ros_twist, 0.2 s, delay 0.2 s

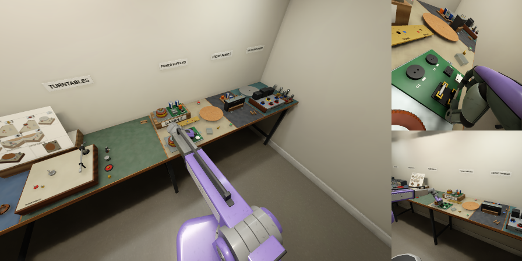R 715 88 35, 2 -5 -100, 31 -95 6, 10, tips 17 26 104, 17 69 106, 7 33 75, -8 29 69, -17 30 61. Base. Camera 36 158 836, 69 -12 -72, -17 -99 0

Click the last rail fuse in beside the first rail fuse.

twist: {linear: {x: -0.006, y: 0.006, z: -0.011}, angular: {x: -0.01, y: 0.00, z: -0.04}}
gripper: {position: 0.000}
thumb: {thumb_x: 0.000, thumb_y: 0.000, thumb_z: 0.000}
index: {index_x: 0.000, index_y: 0.000, index_z: 0.000}
middle: {middle_x: 0.000, middle_y: 0.000, middle_z: 0.000}
ring: {ring_x: 0.000, ring_y: 0.000, ring_z: 0.000}
little: {little_x: 0.000, little_y: 0.000, little_z: 0.000}
cmd_vel: {linear: {x: 0.000, y: 0.000}, angular: {z: 0.00}}
